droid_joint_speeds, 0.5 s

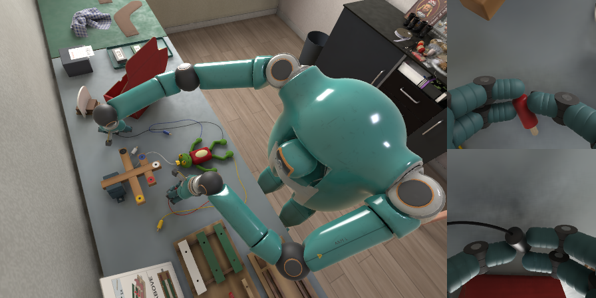R joints 61 56 -44 53 -132 90 -144, 542 -554 20, -8 -42 -90, 87 -47 15, 5, tips 0 -13 130, 12 11 131, -12 8 131. L joints 69 9 -62 84 -138 65 -74, 457 -200 29, 30 -49 -82, -90 -43 -7, 4, tips 0 13 130, 12 -6 130, -12 -11 133. Torso joints 469. Base. Camera 569 133 865, -36 -39 -84, -83 54 11

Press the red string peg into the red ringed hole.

[0.03, -0.06, 0.09, -0.08, 0.07, 0.14, 0.42, 1.00, 0.000, 0.000, 0.000, 0.000, 0.000, 0.000, 0.000, 0.000, 0.000, -0.21, 0.15, 0.05, 0.12, -0.21, -0.72, -0.27, 1.00, 0.000, 0.000, 0.000, 0.000, 0.000, 0.000, 0.000, 0.000, 0.000, 0.000, 0.000, 0.000, 0.000]
